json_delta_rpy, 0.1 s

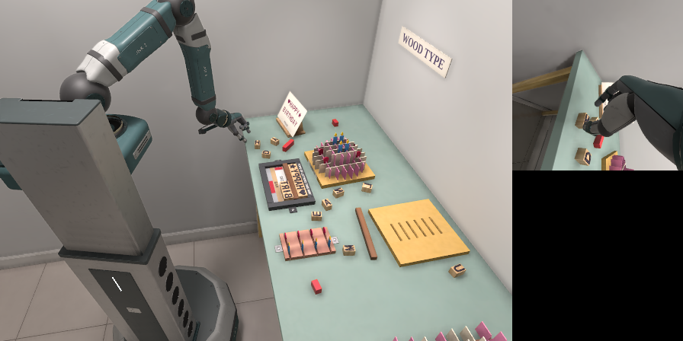R 455 -318 65, 5 -50 -86, 98 -14 14, 24, tips 15 20 125, 15 74 126, 7 43 74. Base. Camera -613 -542 824, 74 13 -66, 13 -99 -5

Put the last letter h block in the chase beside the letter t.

{"arm": {"position": {"x": 0.8, "y": -10.2, "z": -1.9}, "rotation": {"roll": -2.3, "pitch": 2.3, "yaw": 1.5}}}
